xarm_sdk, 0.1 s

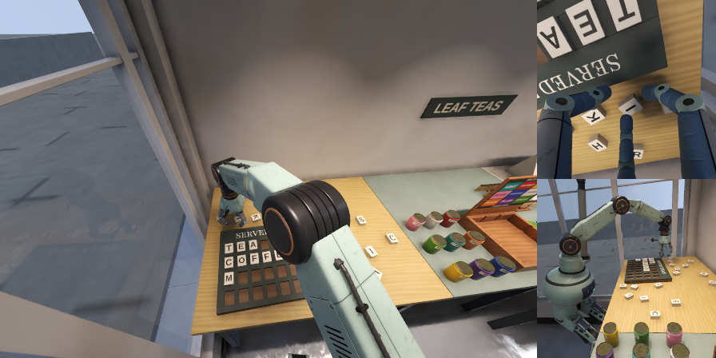R 474 401 68, 0 0 -100, 56 83 0, 43, tips 0 -30 147, 26 15 147, -25 14 146. Base. Camera 62 220 671, 74 9 -66, 12 -99 0
arm.set_servo_cartesian([474.2, 400.8, 67.9, -179.9, -0.2, 146.0])
arm.set_gripper_position(257)
arm.move_thumb(0.0, -29.7, 146.6)
arm.move_index(25.6, 15.1, 146.7)
arm.move_middle(-25.1, 14.4, 146.4)
base.move(0.0, 0.0, 0.0)

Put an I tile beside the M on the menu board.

arm.set_servo_cartesian([505.7, 405.8, 55.9, -180.3, 0.2, 152.2])
arm.set_gripper_position(255)
arm.move_thumb(0.0, -29.8, 146.5)
arm.move_index(25.1, 15.1, 146.0)
arm.move_middle(-24.9, 14.7, 146.3)
base.move(-0.2, 0.0, 0.0)
